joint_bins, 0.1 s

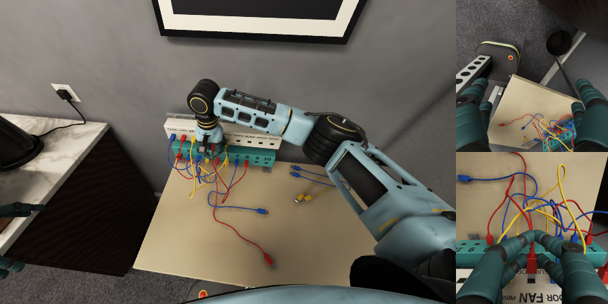R joints 76 13 -76 78 72 -97 -11, 512 -20 986, 3 -2 -100, 29 96 -1, 0, tips 19 -1 131, 19 7 132, -19 12 131, -19 -13 130. L joints 74 115 -80 120 109 -79 -167, 304 439 1021, 5 -26 -96, 99 16 1, 112, tips 19 66 131, 19 -66 131, -19 -66 131, -19 66 131. Torso joints 752. Base. Camera 129 -11 1447, 62 -11 -77, -17 -99 0

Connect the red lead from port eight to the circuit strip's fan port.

128 128 128 128 128 128 128 0 128 128 128 128 128 128 128 128 128 128 128 128 128 128 128 128 128 128 128 255 128 128 128 128 128 128 128 128 128 128 128 128 128 128 128 128
